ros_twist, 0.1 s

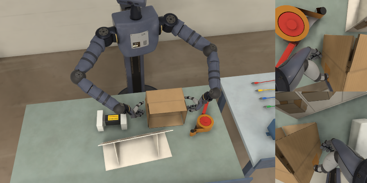R 449 -88 869, -47 86 -20, 23 -10 -97, 65, tips 15 7 124, 21 87 125, 4 87 125, -13 88 122, -27 88 110. L 506 210 870, -70 -64 -33, -46 3 89, 64, tips 15 -7 124, 21 -86 125, 4 -87 125, -12 -88 122, -27 -89 109. Base. Camera 1384 -324 2273, -60 14 -79, 27 96 -4

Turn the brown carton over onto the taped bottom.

right_twist: {linear: {x: 0.012, y: 0.004, z: 0.002}, angular: {x: 0.14, y: 0.37, z: -0.09}}
right_gripper: {position: 0.065}
right_thumb: {thumb_x: 0.000, thumb_y: 0.000, thumb_z: 0.000}
right_index: {index_x: 0.000, index_y: 0.000, index_z: 0.000}
right_middle: {middle_x: 0.000, middle_y: 0.000, middle_z: 0.000}
right_ring: {ring_x: 0.000, ring_y: 0.000, ring_z: 0.000}
right_little: {little_x: 0.000, little_y: 0.000, little_z: 0.000}
left_twist: {linear: {x: 0.007, y: -0.004, z: 0.001}, angular: {x: 0.04, y: 0.45, z: 0.05}}
left_gripper: {position: 0.064}
left_thumb: {thumb_x: 0.000, thumb_y: 0.000, thumb_z: 0.000}
left_index: {index_x: 0.000, index_y: 0.000, index_z: 0.000}
left_middle: {middle_x: 0.000, middle_y: 0.000, middle_z: 0.000}
left_ring: {ring_x: 0.000, ring_y: 0.000, ring_z: 0.000}
left_little: {little_x: 0.000, little_y: 0.000, little_z: 0.000}
cmd_vel: {linear: {x: 0.000, y: 0.000}, angular: {z: 0.00}}
